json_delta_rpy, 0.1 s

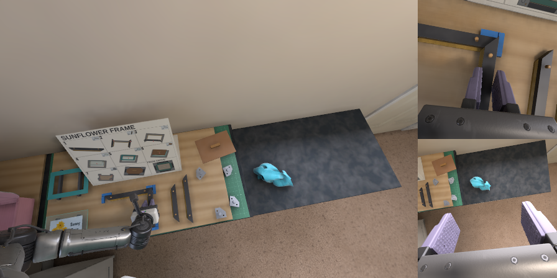R 277 -401 674, 52 12 -85, 34 -94 8, 94. L 209 271 55, 56 21 -80, 35 -94 0, 19. Base. Head 10 68. Camera 216 10 933, 36 6 -93, 17 -99 0

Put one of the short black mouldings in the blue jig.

{"left": {"position": {"x": -0.2, "y": 0.0, "z": -2.3}, "grip": 0.10}}
